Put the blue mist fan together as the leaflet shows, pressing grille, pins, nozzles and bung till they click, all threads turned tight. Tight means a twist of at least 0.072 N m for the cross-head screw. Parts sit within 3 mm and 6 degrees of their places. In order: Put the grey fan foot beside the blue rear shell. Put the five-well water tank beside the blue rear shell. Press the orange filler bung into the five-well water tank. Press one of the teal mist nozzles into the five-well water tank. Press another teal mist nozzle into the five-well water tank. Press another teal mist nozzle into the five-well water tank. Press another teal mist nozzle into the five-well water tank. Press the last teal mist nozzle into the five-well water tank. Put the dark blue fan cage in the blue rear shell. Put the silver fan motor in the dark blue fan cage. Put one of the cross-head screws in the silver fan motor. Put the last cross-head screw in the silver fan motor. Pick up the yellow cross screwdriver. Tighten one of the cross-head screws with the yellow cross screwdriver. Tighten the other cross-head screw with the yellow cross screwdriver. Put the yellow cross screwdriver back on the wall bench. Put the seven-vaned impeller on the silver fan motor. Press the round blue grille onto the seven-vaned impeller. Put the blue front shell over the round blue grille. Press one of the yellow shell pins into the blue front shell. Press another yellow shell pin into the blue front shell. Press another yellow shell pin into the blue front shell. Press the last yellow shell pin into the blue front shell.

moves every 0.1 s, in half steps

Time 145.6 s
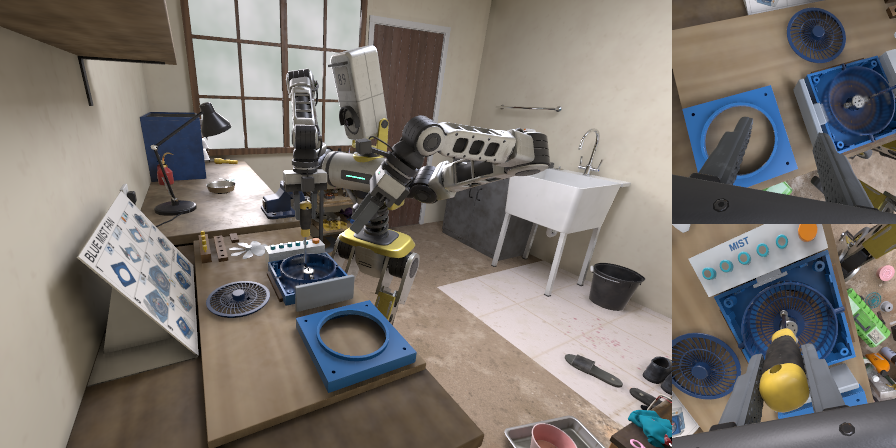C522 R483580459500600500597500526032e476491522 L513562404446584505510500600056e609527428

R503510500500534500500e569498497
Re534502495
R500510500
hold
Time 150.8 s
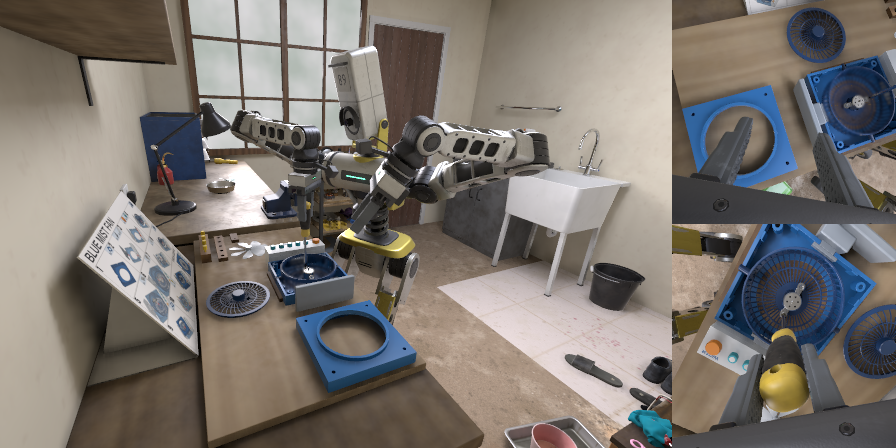C522 R483580459500600499456499410032e433524511 L513563404446584505510500600056e609527428

R499512499500612500500e512472511
R499512499501612499500e515470510
R499512501500612500500
R499512501500612500500
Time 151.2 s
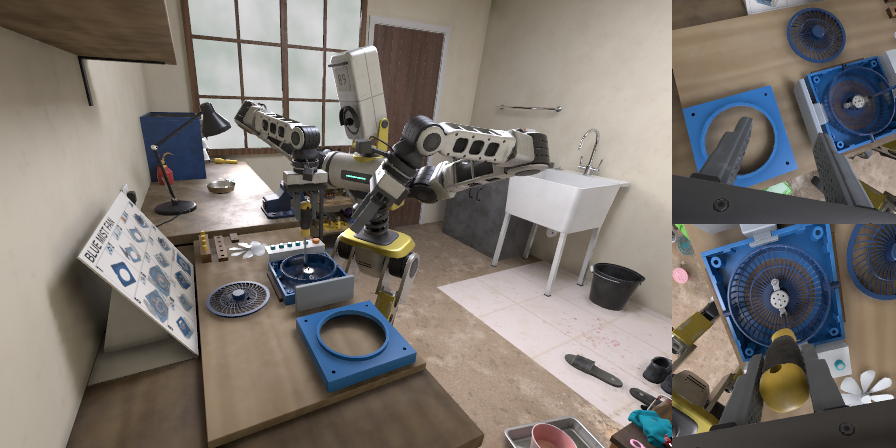C522 R483580459500600499404499471032e436517513 L513562404446584505510500600056e609527428

R499512501500612500500
R499512501501612499500e523470510
R500512500500612500500e528466511
R500512500500612500500e529468510
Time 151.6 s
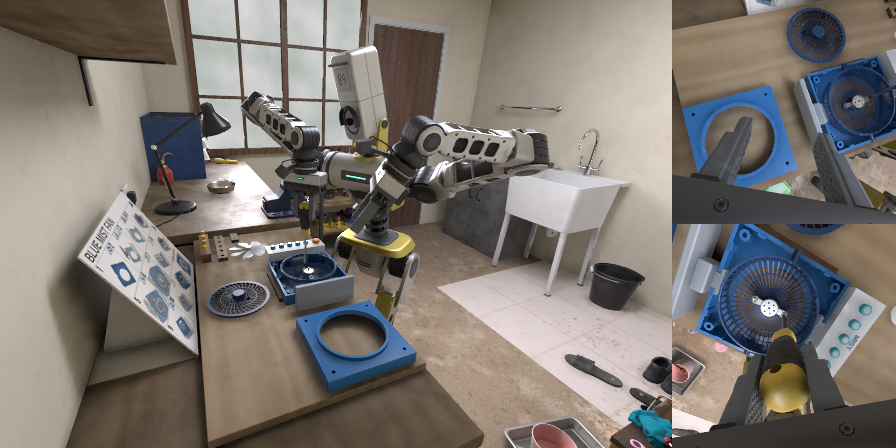C522 R483580459499600500414500551032e441510516 L513562404446584505510500600056e609527428

R500512500501612499500e530470508
R499512501501612499500
R501512501500612500500
R501512501500612500500
